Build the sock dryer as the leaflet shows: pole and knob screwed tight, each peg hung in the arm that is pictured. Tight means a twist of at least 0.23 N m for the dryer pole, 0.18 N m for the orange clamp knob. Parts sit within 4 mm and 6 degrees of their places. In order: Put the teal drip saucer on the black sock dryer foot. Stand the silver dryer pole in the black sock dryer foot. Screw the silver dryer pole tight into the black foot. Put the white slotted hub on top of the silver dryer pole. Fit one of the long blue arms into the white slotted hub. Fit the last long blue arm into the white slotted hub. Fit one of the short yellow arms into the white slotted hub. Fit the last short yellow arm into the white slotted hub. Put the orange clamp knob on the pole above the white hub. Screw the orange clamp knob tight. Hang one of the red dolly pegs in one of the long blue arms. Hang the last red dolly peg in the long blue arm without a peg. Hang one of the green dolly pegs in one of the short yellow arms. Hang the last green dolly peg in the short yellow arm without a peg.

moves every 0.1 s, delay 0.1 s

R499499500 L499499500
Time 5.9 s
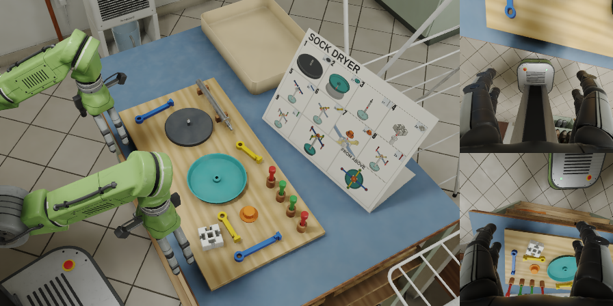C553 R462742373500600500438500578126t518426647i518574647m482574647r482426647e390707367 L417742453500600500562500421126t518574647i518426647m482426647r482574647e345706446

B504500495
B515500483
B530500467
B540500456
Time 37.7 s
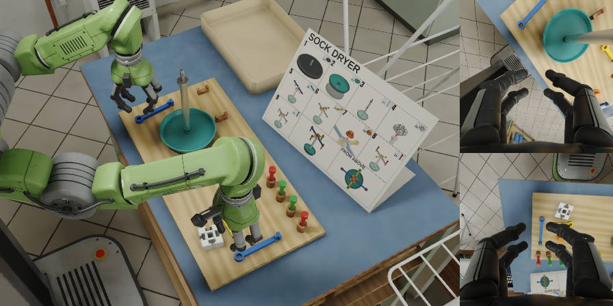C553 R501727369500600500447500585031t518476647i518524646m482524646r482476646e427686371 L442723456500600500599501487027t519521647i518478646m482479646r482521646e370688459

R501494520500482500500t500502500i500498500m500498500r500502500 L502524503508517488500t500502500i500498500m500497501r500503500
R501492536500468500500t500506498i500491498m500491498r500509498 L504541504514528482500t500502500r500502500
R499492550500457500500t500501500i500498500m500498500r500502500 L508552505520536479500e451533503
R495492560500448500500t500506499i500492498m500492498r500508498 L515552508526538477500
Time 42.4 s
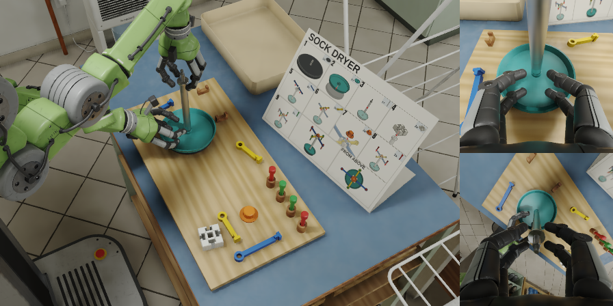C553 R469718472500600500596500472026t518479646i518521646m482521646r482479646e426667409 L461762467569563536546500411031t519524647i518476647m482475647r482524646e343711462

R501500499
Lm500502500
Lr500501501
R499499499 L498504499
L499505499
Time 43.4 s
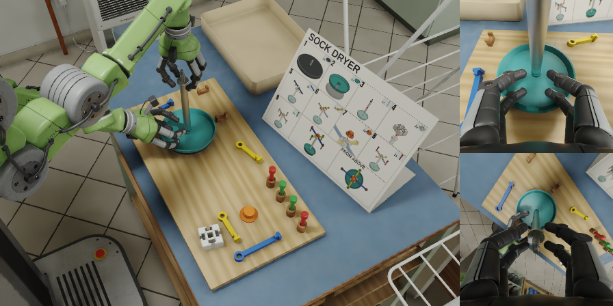C553 R469718472500600500596500472026t518479646i518521646m482521646r482479646e426667409 L461762467569563536546500411031t519524647i518476647m482475647r482524647e344711462

Ri500495500m500495500
R500500499500501500500t500505500i500495500m500495500r500505500
R500500500500503500500t500505500i500495500m500495500r500505500
R500500500500508500500t500505500i500495500m500495500r500505500
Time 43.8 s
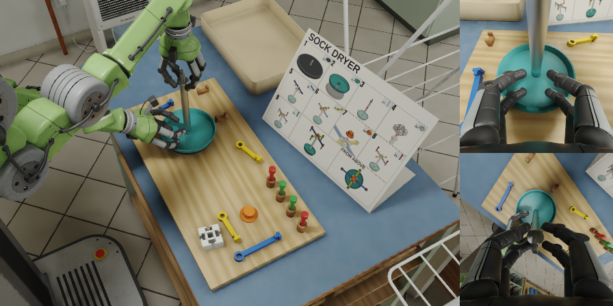C553 R469718472500600500596500471015t518485647i518516646m482516646r482484646e426668409 L461762467569563536546500411031t519524647i518476647m482475647r482524647e343711462

R500499499500527500500t500505500i500495500m500495500r500505500 Lr500502501
R500499499500548500500t500505500i500495500m500495500r500500501
R500500499500559500500t500500499i500495500m500495500r500499500 Lm500504500
R501500499500562500500t500500499i500495500m500500499
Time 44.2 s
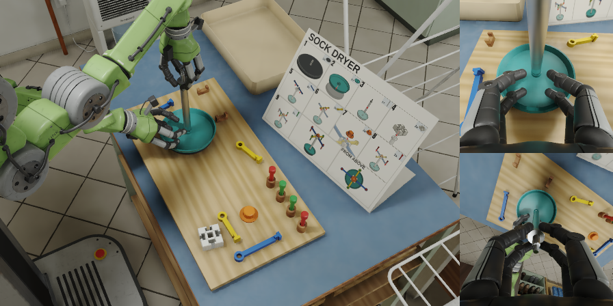C553 R469718472500600500571500430006t519489647i518511647m482511647r482488647e426671409 L461762467569563536546500411031t519524647i518476647m482475647r482524647e343711462

R501500499500562500500i500494500m500501500
R500500500500562500500t500503499i500497499m500496499r500504499
R500500500500562500500t500508497i500491495m500488496r500510496
R500500500500562500500t500511495i500486492m500482492r500516493
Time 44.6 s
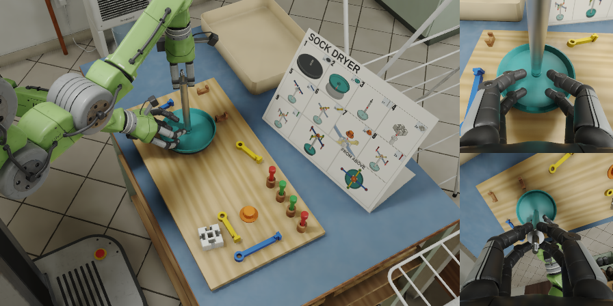C553 R469718471500600500502500400003t519488647i518507647m482512647r482487647e427674410 L461762467569563536546500411031t519524647i518476647m482476647r482524647e343711462

R501500500500562500500t500511495i500485492m500482491r500517492e501508503
R501499500500562500500m500483492r500516493e501503502 Lr500502500
R501499500500561500500e501500501
R501499500500561500500e500499501
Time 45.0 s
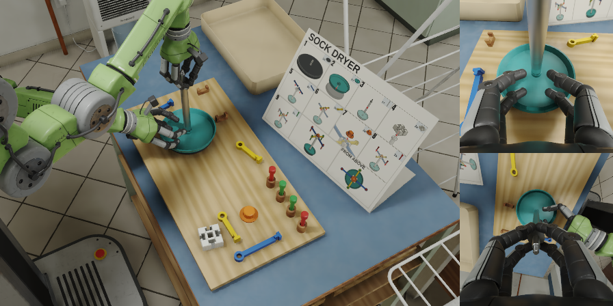C553 R469718472500600500423500436000t519493645i518506646m482509646r482490645e427678411 L461762467569563536546500411031t519524647i518476647m482476647r482524647e343711462

R501499499500562500500e500499501 Lr500502501
R501499499500562500500e500499501
R501499499500562500500e500499500
R501498499500562500500e501499501
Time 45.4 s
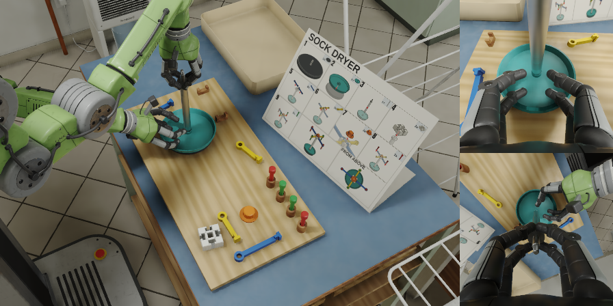C553 R469718472500600500405500530000t519493645i518506646m482508646r482490645e427678411 L461762467569563536546500411031t519524647i518476647m482476647r482524646e343711462

R501498499500562500500e501499501
R501499499500562500500e501499500
R501498499500562500500e500499500
R501498499500562500500e500499500
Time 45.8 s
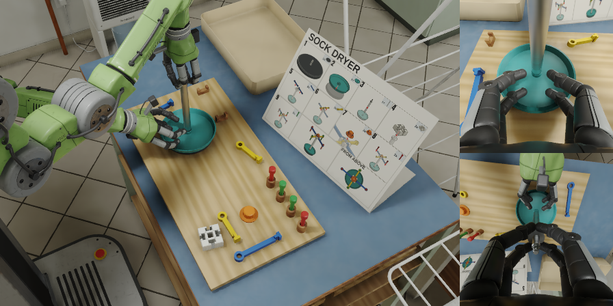C553 R469718472500600500453500588000t519493645i518506646m482508646r482490645e427678411 L461762467569563536546500411031t519524647i518476647m482476647r482524647e343711462

R501498499500561500500e500499500
R501498499500561500500e500498500
R501498498501562500500e500499500
R501498498501562500500 Lr500501501
